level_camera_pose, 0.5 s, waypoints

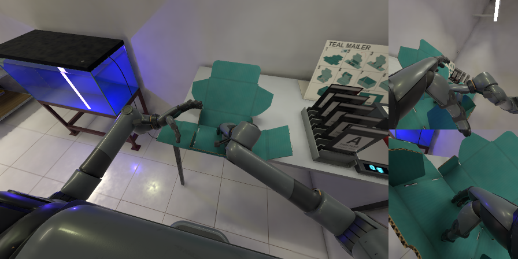R 132 572 376, 0 100 1, -13 -1 99, 81, tips 15 -4 123, 28 94 125, 6 94 124, -17 95 121. L -9 441 369, 86 13 -50, -50 42 -76, 96, tips 16 37 107, 32 -129 107, 6 -130 108, -20 -129 105. Base. Camera 1369, 0 79 61, 100 0 0
R533643344500600501487499599081t500500500i500500500m500500500r500500500 L498610342586513450450542424096t500500500i500500500m500500500r500500500 B500500500

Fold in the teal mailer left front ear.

R534647344500600502487498599079t502503500m500500501 L502618352586513450449541424096t501500500i500499499m500500499r500498498
